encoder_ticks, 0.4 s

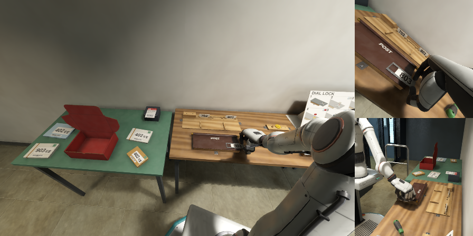R joints 15 20 123 79 25 -122, 617 -44 23, 7 0 -100, 93 37 6, 11, tips 24 43 154, 25 87 157, 9 64 90, -15 61 80, -31 60 73. Torso joints 519. Base. Camera 19 185 742, 67 25 -69, 35 -94 0
2218,2277,3446,2952,2336,662,11,24,43,154,25,87,157,9,64,90,-15,61,80,-31,60,73,519,0,0,2048

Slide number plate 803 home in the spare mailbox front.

2242,2293,3427,2922,2353,664,17,24,39,154,25,92,157,9,64,91,-15,61,79,-31,60,73,519,0,0,2048
